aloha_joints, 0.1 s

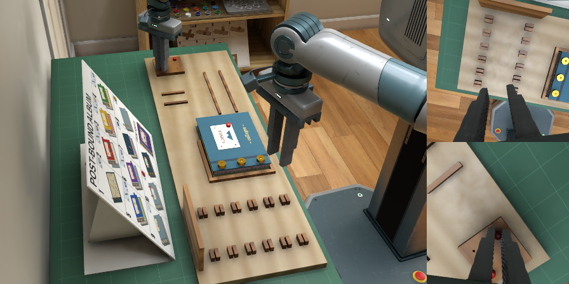R joints 74 50 -83 82 -99 83 -9, 663 -403 44, 0 0 -100, 64 -76 0, 11. L joints 99 49 -91 106 -83 94 -107, 584 272 245, 0 0 -100, 25 -97 0, 29. Torso joints 753. Base. Camera 959 926 924, -25 -71 -66, -95 31 3
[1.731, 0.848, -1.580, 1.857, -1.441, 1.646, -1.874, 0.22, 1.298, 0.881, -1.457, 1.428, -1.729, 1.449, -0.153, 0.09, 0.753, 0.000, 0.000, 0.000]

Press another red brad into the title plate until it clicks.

[1.731, 0.848, -1.580, 1.857, -1.441, 1.646, -1.874, 0.22, 1.318, 0.879, -1.451, 1.454, -1.722, 1.476, -0.128, 0.00, 0.753, 0.000, 0.000, 0.000]
